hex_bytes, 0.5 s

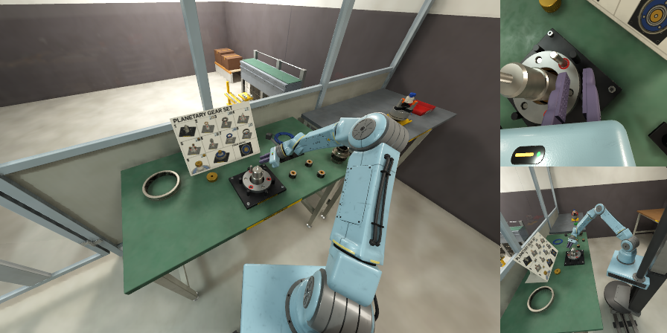R 61 564 604, -82 56 12, 15 1 99, 19. Base. Head 2 46. Camera 672, 0 72 70, 100 0 0

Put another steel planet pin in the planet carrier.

6999D964744B7F7A71B34800800800800800
